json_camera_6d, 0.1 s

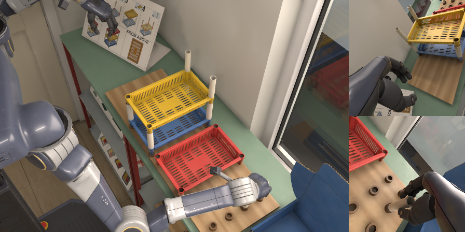R 239 256 1210, 0 63 78, 65 -59 47, 17, tips 15 28 125, 24 60 126, 6 60 126, -10 40 66, -22 39 60. L -262 -311 1390, 0 63 78, -99 -11 9, 32, tips 15 -23 124, 24 -70 125, 6 -70 125, -10 -40 66, -22 -39 59. Base. Camera 1215, 0 -63 -78
{"right": {"position": [0.239, 0.256, 1.210], "rotation": [-0.756, -0.509, 0.411, 0.654, -0.590, 0.473], "gripper": 0.017, "thumb": [0.015, 0.028, 0.125], "index": [0.024, 0.060, 0.126], "middle": [0.006, 0.060, 0.126], "ring": [-0.010, 0.040, 0.066], "little": [-0.022, 0.039, 0.060]}, "left": {"position": [-0.262, -0.311, 1.390], "rotation": [-0.139, 0.773, -0.618, -0.990, -0.106, 0.090], "gripper": 0.032, "thumb": [0.015, -0.023, 0.124], "index": [0.024, -0.070, 0.125], "middle": [0.006, -0.070, 0.125], "ring": [-0.010, -0.040, 0.066], "little": [-0.022, -0.039, 0.059]}, "base": [0.000, 0.000, 0.000]}

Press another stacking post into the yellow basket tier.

{"right": {"position": [0.239, 0.248, 1.200], "rotation": [-0.762, -0.504, 0.407, 0.648, -0.594, 0.477], "gripper": 0.000, "thumb": [0.017, 0.048, 0.119], "index": [0.022, 0.052, 0.123], "middle": [0.005, 0.053, 0.122], "ring": [-0.010, 0.040, 0.063], "little": [-0.021, 0.040, 0.057]}, "left": {"position": [-0.262, -0.311, 1.390], "rotation": [-0.139, 0.773, -0.619, -0.990, -0.106, 0.090], "gripper": 0.032, "thumb": [0.015, -0.023, 0.124], "index": [0.024, -0.070, 0.125], "middle": [0.006, -0.070, 0.125], "ring": [-0.010, -0.040, 0.066], "little": [-0.021, -0.039, 0.060]}, "base": [0.000, 0.000, 0.000]}
